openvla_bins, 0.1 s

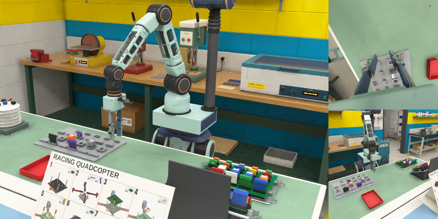R -221 109 1667, -1 95 32, -48 28 -83, 42. Base. Camera 744, 2 -95 -32

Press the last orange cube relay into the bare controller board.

110 125 136 127 128 126 78 128 128 128
